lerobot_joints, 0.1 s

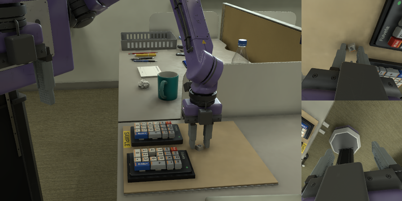R joints 151 47 47 124 -26 -92 85, 387 -174 270, 0 0 -100, 0 -100 0, 94. L joints 125 25 19 101 -41 -45 -3, 499 253 28, 0 0 -100, -76 -64 0, 29. Torso joints 690. Base. Camera 794 -404 466, -52 75 -40, 82 57 -1
{"right_j1.pos": 151.4, "right_j2.pos": 46.6, "right_j3.pos": 47.4, "right_j4.pos": 124.2, "right_j5.pos": -26.0, "right_j6.pos": -92.3, "right_j7.pos": 85.3, "right_grip.pos": 100, "left_j1.pos": 125.3, "left_j2.pos": 25.4, "left_j3.pos": 18.5, "left_j4.pos": 100.8, "left_j5.pos": -40.7, "left_j6.pos": -45.2, "left_j7.pos": -2.6, "left_grip.pos": 31, "t1.pos": 690.5, "forward.pos": 0.0, "left.pos": 0.0, "turn_left.pos": 0.0}

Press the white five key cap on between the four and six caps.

{"right_j1.pos": 151.4, "right_j2.pos": 46.6, "right_j3.pos": 47.4, "right_j4.pos": 124.1, "right_j5.pos": -26.0, "right_j6.pos": -92.3, "right_j7.pos": 85.3, "right_grip.pos": 100, "left_j1.pos": 127.7, "left_j2.pos": 25.9, "left_j3.pos": 18.5, "left_j4.pos": 101.8, "left_j5.pos": -39.4, "left_j6.pos": -46.9, "left_j7.pos": -2.5, "left_grip.pos": 31, "t1.pos": 690.4, "forward.pos": 0.2, "left.pos": 0.0, "turn_left.pos": 0.0}
